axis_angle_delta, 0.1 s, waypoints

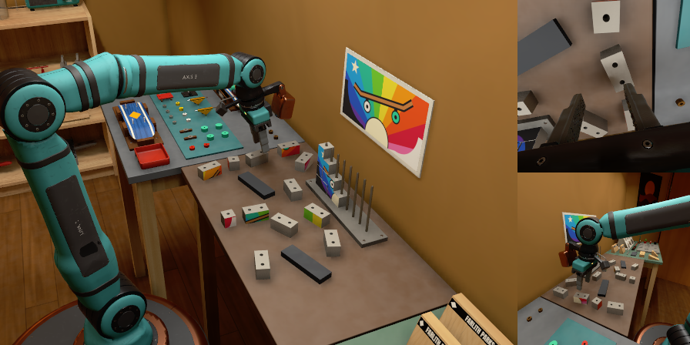R 555 62 76, 18 -4 -98, 17 99 -1, 50. Camera -141 -1042 801, 45 72 -53, 85 -53 0

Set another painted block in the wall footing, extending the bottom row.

position: 0.0 2.5 -1.6; rotation: 0.05 -0.13 0.99 10.0
